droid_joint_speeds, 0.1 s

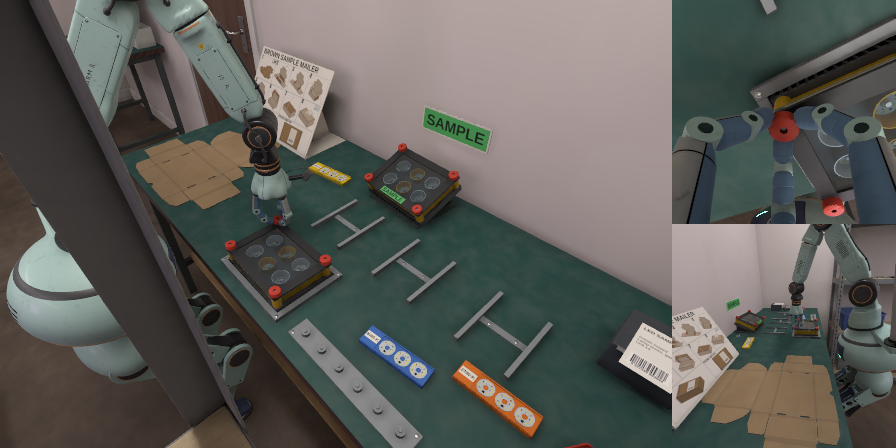R joints 26 18 131 12 22 111, 298 -158 68, 1 0 -100, -84 -54 -1, 20, tips 0 -18 146, 16 9 145, -16 8 146. Torso joints 227. Base. Camera -68 -844 694, 48 59 -65, 75 -66 -4

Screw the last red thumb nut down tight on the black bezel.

[-0.04, 0.02, -0.06, -0.21, 0.07, 2.35, 0.96, 0.000, 0.000, 0.000, 0.014, -0.004, 0.009, -0.005, 0.008, 0.010, 0.000, 0.000, 0.000, 0.00]
